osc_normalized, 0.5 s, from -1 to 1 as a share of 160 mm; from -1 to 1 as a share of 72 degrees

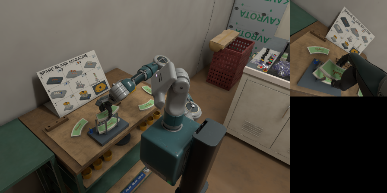R 454 -24 156, 0 -1 -100, 99 -16 0, 46, tips 15 14 125, 24 75 126, 7 77 125, -10 43 56, -22 42 51. Base. Camera -206 537 936, 47 -64 -61, -78 -62 5

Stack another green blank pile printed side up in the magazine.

[0.005, -0.002, -0.299, 0.002, -0.008, -0.001, 0.35, 0.000, 0.000, 0.000, 0.000, 0.000, 0.000, 0.000, 0.000, 0.000, 0.000, 0.000, 0.000, 0.000, 0.000, 0.000, 0.000, 0.000, 0.000]
